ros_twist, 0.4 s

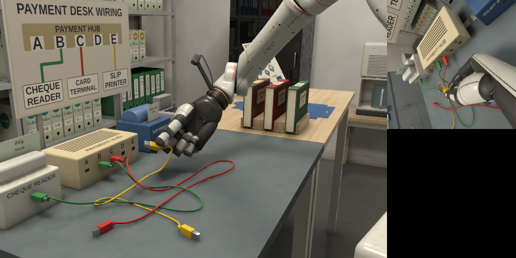R 642 162 960, -32 94 -12, 64 12 -76, 0, tips 22 65 176, 22 91 178, 9 64 89, -14 61 79, -31 59 72. Base. Camera 21 728 1223, 65 -71 -27, -74 -68 0

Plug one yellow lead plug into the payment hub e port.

twist: {linear: {x: 0.049, y: -0.040, z: 0.002}, angular: {x: -0.04, y: 0.51, z: -0.52}}
gripper: {position: 0.000}
thumb: {thumb_x: 0.000, thumb_y: 0.000, thumb_z: 0.000}
index: {index_x: 0.000, index_y: 0.000, index_z: 0.000}
middle: {middle_x: 0.000, middle_y: 0.000, middle_z: 0.000}
ring: {ring_x: 0.000, ring_y: 0.000, ring_z: 0.000}
little: {little_x: 0.000, little_y: 0.000, little_z: 0.000}
cmd_vel: {linear: {x: 0.000, y: 0.000}, angular: {z: 0.000}}
